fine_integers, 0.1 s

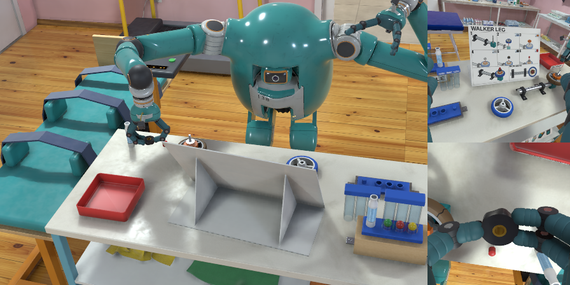R 563 -344 129, -1 -3 -100, 20 -98 3, 24, tips 0 -22 129, 12 19 131, -12 20 131. L 316 306 374, 84 -51 -19, -50 -86 11, 126, tips 0 75 145, 12 -74 147, -12 -74 147. Base. Camera 1863 209 1128, -78 -21 -59, -20 98 -8
56263,-34406,12892,30962,3157,-186,2443,0,-2202,12897,1152,1950,13072,-1151,1952,13073,31610,30579,37416,21007,-4622,16774,12610,0,7515,14544,1152,-7409,14653,-1152,-7409,14653,0,0,0

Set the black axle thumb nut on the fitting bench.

57275,-36267,8151,31045,-591,-116,973,0,-347,11856,1152,318,12205,-1151,286,12223,31633,30570,37414,21008,-4623,16772,12610,0,7516,14543,1152,-7410,14652,-1151,-7410,14652,0,1,0
